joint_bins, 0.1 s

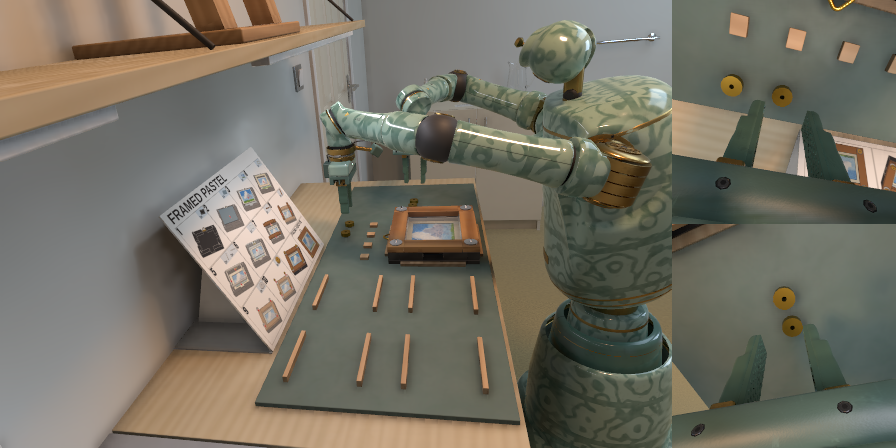R joints 124 38 -97 111 -110 107 -46, 488 -145 92, 2 2 -100, 99 -11 2, 34. L joints 122 3 -107 49 148 -108 78, 648 54 95, 0 1 -100, 0 100 1, 34. Torso joints 191. Base. Camera 415 1149 531, 22 -89 -40, -98 -19 -10

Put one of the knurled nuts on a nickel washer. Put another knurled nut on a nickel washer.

128 129 127 126 129 127 120 80 128 128 128 128 128 128 128 80 128 128 128 128
